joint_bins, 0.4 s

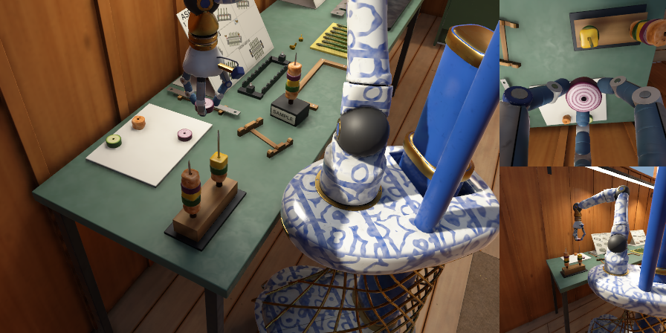R joints -71 -27 -82 112 -29 74 -12, 368 -182 1076, 1 -2 -100, 98 18 0, 38, tips 0 -26 146, 24 14 146, -24 14 146. Torso joints 520. Base. Camera 518 673 1676, -22 -70 -68, -96 27 3

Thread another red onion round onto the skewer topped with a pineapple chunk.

155 129 171 140 135 135 142 42 128 128 128 128 128 128 128 128 128 128 128 128 128
